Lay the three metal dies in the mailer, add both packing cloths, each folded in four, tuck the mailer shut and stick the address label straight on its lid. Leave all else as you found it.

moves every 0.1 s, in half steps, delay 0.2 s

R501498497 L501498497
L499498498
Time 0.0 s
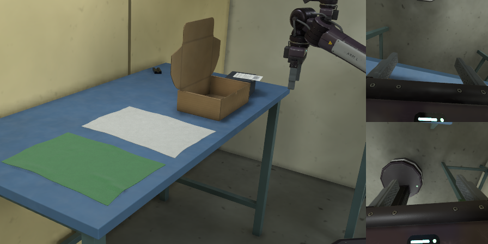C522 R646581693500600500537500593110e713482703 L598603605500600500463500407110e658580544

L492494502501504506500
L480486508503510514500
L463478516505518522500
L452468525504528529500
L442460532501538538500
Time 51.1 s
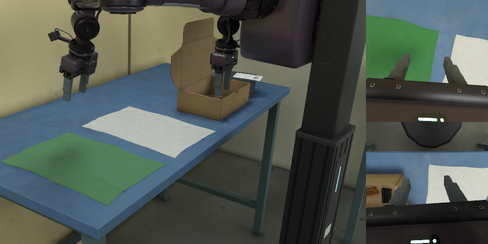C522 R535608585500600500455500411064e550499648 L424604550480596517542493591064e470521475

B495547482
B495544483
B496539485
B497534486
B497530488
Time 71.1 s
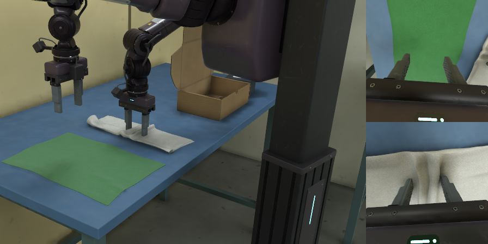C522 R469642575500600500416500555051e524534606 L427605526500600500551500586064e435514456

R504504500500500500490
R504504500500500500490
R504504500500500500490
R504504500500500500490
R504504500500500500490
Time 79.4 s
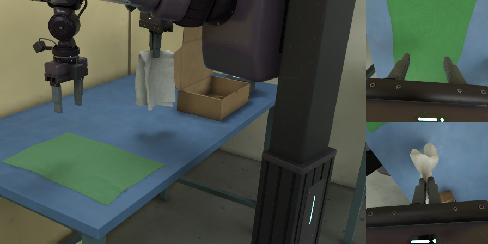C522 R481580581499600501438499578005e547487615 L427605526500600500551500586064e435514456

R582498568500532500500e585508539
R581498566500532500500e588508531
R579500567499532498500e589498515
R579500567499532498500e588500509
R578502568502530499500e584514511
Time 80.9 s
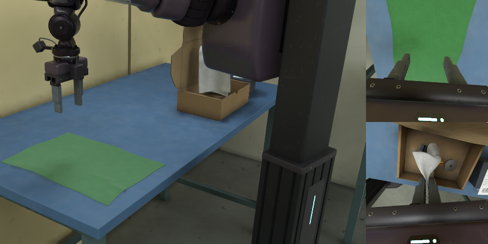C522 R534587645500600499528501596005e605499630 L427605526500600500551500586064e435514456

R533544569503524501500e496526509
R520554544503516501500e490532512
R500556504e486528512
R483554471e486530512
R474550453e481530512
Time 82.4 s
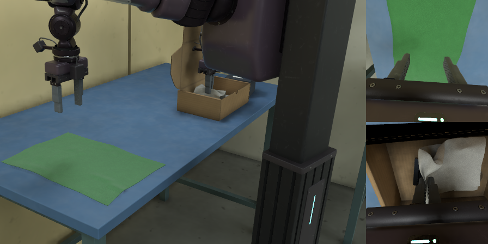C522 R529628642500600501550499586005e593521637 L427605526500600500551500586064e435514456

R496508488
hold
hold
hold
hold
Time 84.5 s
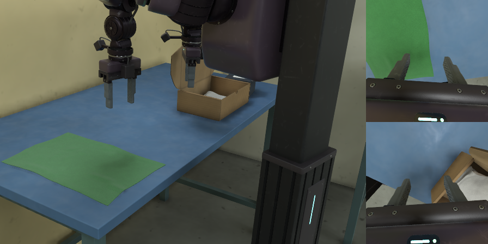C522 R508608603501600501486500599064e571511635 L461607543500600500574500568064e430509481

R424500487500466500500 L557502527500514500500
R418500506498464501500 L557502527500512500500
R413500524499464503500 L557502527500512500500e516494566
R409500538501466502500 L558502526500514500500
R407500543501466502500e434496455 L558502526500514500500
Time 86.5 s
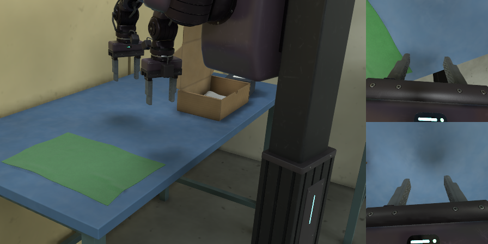C522 R456608612500600500413500451064e526508608 L487608556500600500587500549064e437508514

B500501503
B500502513
B500505528
B500508542
B501510553
B501511563
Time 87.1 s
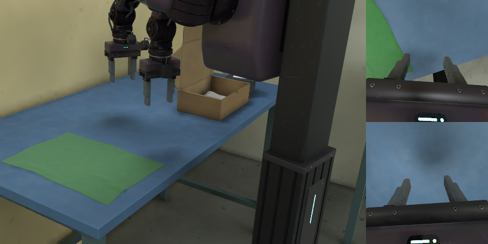C522 R453608609500600500414500449064e522508606 L486608555500600500586500552064e436508508

B500513569
B500513572
B500513572
L504498500 B500512569
B500512562
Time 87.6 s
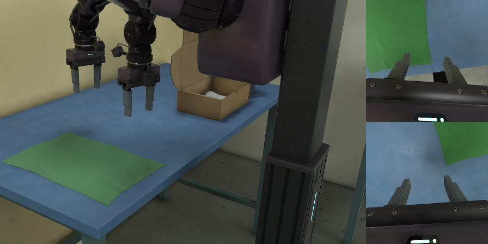C522 R427608575500600500430500429064e496508590 L472608530500600500570500572064e435508475

B500510553
B500507541
B500505528
B501503514
hold
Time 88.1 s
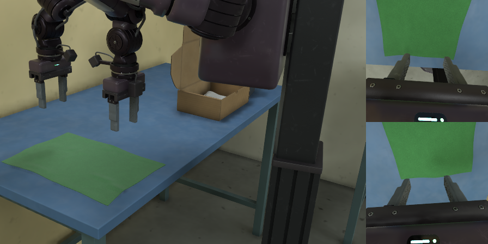C522 R412608540500600501447501415064e476508571 L466608507500600501552500585064e442508445

hold
hold
hold
hold
hold
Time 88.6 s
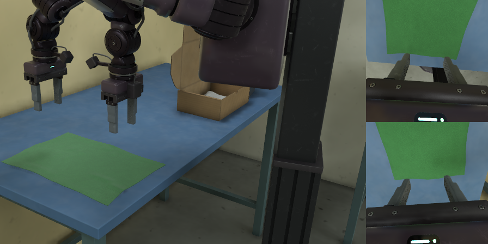C522 R411608537500600500449500414064e474508568 L466608505500600500550500586064e443508442

hold
hold
R504538503 L502538499500502500500
R504578503500502500500e488566495 L499578498
R503594501e487582491 L496594497500502500500
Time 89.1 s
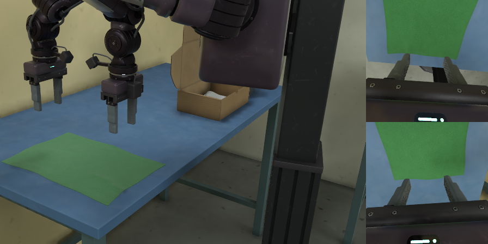C522 R410609536500600500449500414064e474508568 L466609505500600501550500586064e443508442

R501590502498502501500e492580488 L496590497500504500500
R503582501499502503500e497576486 L501584497
R505574502501502502500e502572479 L503574496
R505562502e503560471 L504560498
R503546501e508548476 L502546499
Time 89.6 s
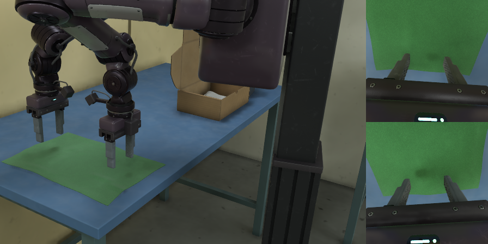C522 R411634537500600500448500415064e472527566 L465634504500600500552500585064e441522447

R503524501 L500526500500502500500
hold
hold
R504502500500500500490 L503502501500500500490
R504502500500500500490 L503502501500500500490
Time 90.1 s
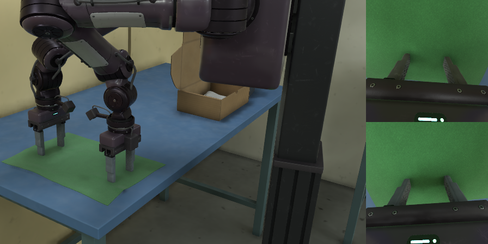C522 R411642537500600500447500415064e472537563 L465642503500600500553500585064e441529448

R504502500500500500490 L503502501500500500490
L503502501500500500490
R504502500500500500490 L502502499500500500490
R504502500500500500490 L502502499500500500490
R504502500500500500490 L502502499500500500490
L502502499500500500490
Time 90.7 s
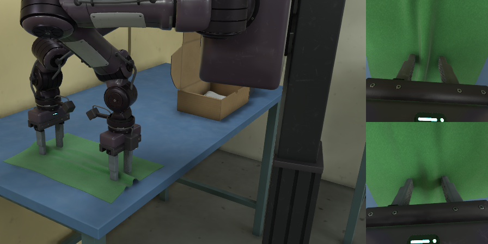C522 R411642537500600500447500415054e472537562 L465642503500600500553500585044e441529448

R505502502500500500490 L502502499500500500490
R505502502500500500490 L503502501500500500490
R504502500499500498490 L503502501500500500490
L503502501500500500491
L502502499500500500493
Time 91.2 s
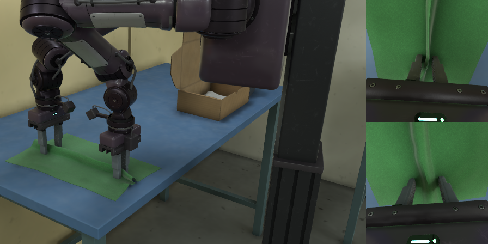C522 R411642537500600500448500415044e472537563 L465642503500600500553500585018e441529448

R505502502500500500490
R505502502500500500490 L502502499500500500495
R505502502500500500490
R504502500500500500490
R504502500500500500493
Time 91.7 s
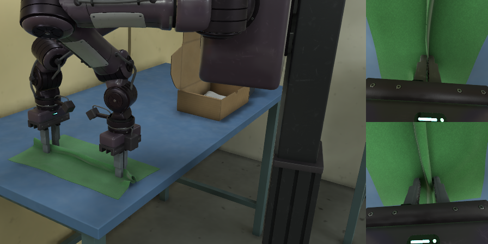C522 R411642537500600500448500415024e472537562 L465642504500600501553500585002e441529448

R504502500500500500493
hold
R505502502500500500495
hold
hold
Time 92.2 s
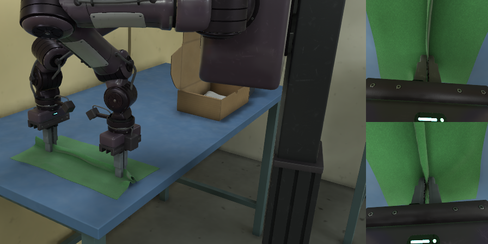C522 R411642537500600500448500415006e472537562 L465642504500600501553500585002e441529448

R505498502 L502500499
R505496502 L502496499
R503496501
hold
hold
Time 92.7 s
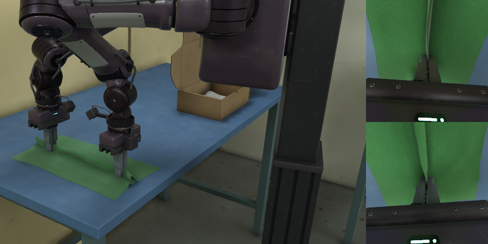C522 R411642537500600500448500415002e472536563 L464641503500600500553500585002e441529448

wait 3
R505498502
hold
hold
R505470502 L503470501
R505440502 L503442501
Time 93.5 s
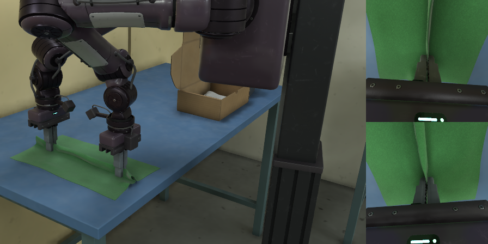C522 R411641537500600500448500415002e472536563 L465641503500600500553500585002e441529448

R505422504 L505426504
R509422504 L506422504
R508418507 L505418506497500499500e504450494
R508424507 L505424506e505450497
R505452504 L505454504
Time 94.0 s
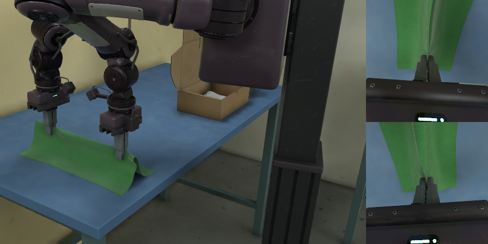C522 R411626537500600500448500415002e472526570 L465626504500600501553499585002e441520445

R504484500 L503486501
R503498501
hold
hold
hold
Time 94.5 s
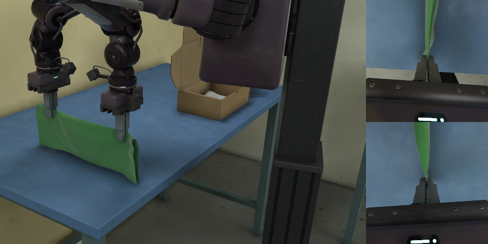C522 R412616538500600500448500415002e473519573 L465616505500600500553500585002e442513444

hold
hold
L503498501
hold
hold
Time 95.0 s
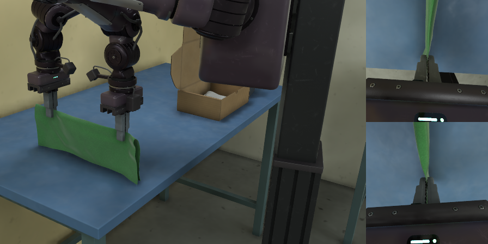C522 R412616538500600500448500415002e473519573 L466616505500600500553500585002e442513444

hold
R514516518 L514518520
R525536536 L525536536
R530544545 L528542546
R530540545 L528540546
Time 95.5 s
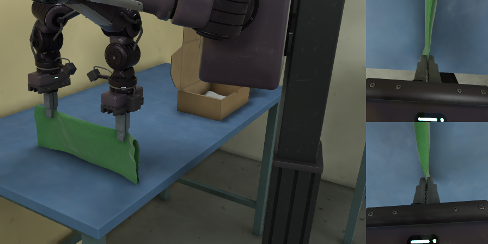C522 R413617540500600500448500415002e473520574 L467618506500600500553500585002e442514447

R530540541 L528540542
R529540539 L528542537
R529542539 L528544537
R527544540 L527544540
R527544540 L527542540
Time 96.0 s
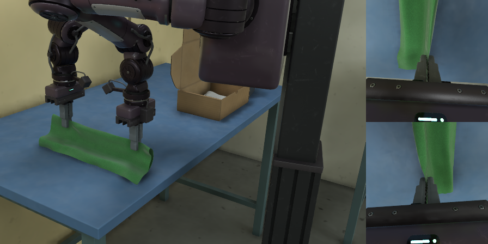C522 R419628550500600500448500415002e476525586 L473628517500600499553500585002e442524463

R525540536500502500528 L524540535501500502528
R515524521 L515524521
hold
R501498497
hold
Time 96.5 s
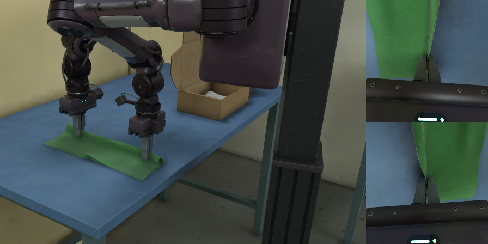C522 R426640561500600500447500415002e480530593 L480640528500600499553501585005e446533475

hold
L502500499
hold
hold
hold
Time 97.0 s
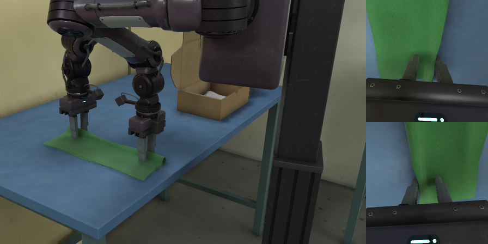C522 R426640561500600500447500415030e480530593 L480640528500600500553500585030e446533475

hold
hold
R501498497 L500498496
hold
R501498497
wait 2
R517480520e510480520 L515482521e505488518
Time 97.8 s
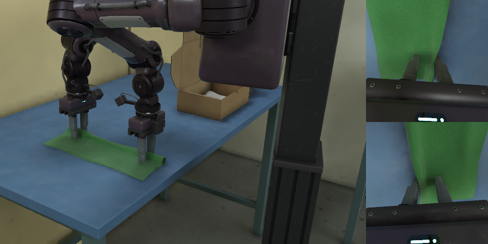C522 R426640561500600500447500415030e480530593 L480640527500600500553500585030e446533474

R529460539 L527460540e511482535
R524432530498500501500 L519432528e505468518
R520414503496502502500 L497416499e489450483
R534424469492512502500 L468428460
R557448444486524503540 L445450432
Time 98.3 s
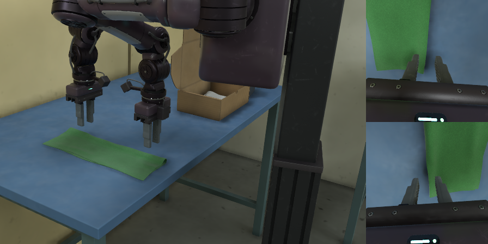C522 R430632567500600499447499415030e484523600 L483632533500600500553501585030e447529479

R566462432480530506540 L433462422
R571470432479530506540e544502547 L433466422
R575476435481530507540 L437468425499498498500
R571480437481534507540 L442470431498494496500
R544490459483560497534 L457480448498484492500
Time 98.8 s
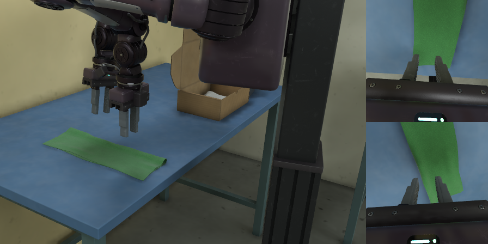C522 R446617552492599485429484432039e495519613 L467617515500600500553500585030e442517457

R515496486486588485500 L470488464498472487500
R501500497486602478500e500518500 L477494473499466485500e506500459
R498500501485604476500 L481496476499466485500
R500500500485604476500 L481494476497466486500
R504498498487596480500e500516500 L484492477498468487500
